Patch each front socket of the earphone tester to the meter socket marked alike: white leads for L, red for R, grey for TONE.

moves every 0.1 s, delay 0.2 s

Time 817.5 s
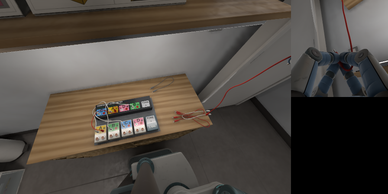C559 R598536301519568571460439569005t500488655i512500658m500512657r489500658e577542207 E578560

R503508489483475474500t500525482i457500463m500460466r542500463
R503507491483475475500t500526481i456500461m500459464r544500461
R502505494483474475500
R501503495483473476500t500526482
R501503496482473477500
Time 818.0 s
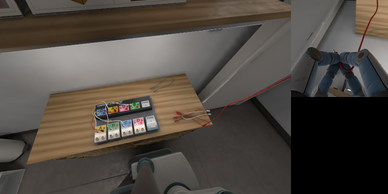C559 R600541294525577559414489550005t500488655i512500658m500512657r489500658e581542210 E578560

R501502496482473478500
R501502497482473480500
R501502497483476483500
R501502497489485489500
R500502498
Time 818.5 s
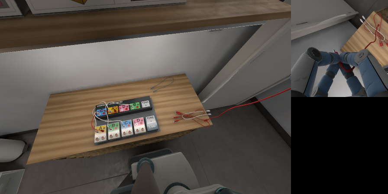C559 R601542292530583547406534500004t500488655i512500658m500512657r489500658e582542217 E578560

R501501497t500524484i458500465m500461468r542500465
R501501497t500519488i464500473m500467475r535500473
Rt500518489i466500475m500469477r534500475
R500501499
hold
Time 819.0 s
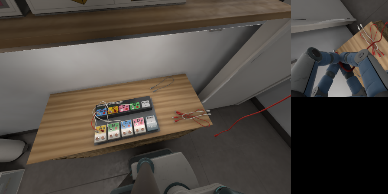C559 R601543290531584544409540489005t500488655i512500658m500512657r489500658e581543219 E578560

R500500499
hold
hold
B499500500
B494500500
